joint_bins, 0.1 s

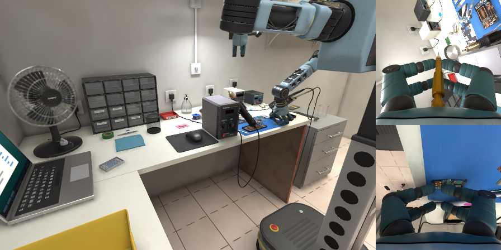R joints 63 16 -116 84 59 -75 81, 372 -116 753, 2 -31 -95, 100 4 0, 7, tips 19 -12 109, 19 11 108, -19 12 109, -19 -12 109. L joints 111 85 -99 134 -91 55 -164, 461 203 1173, 55 -42 -72, -58 43 -69, 4, tips 19 10 109, 19 -10 109, -19 -6 107, -19 6 107. Torso joints 786. Base. Camera -323 902 1214, 82 -43 -39, -47 -88 -2

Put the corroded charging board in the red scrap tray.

128 128 128 128 128 128 128 19 128 128 128 128 128 128 128 128 128 128 128 128 128 128 128 128 128 128 128 0 128 128 128 128 128 128 128 128 128 128 128 128 128 128 128 128
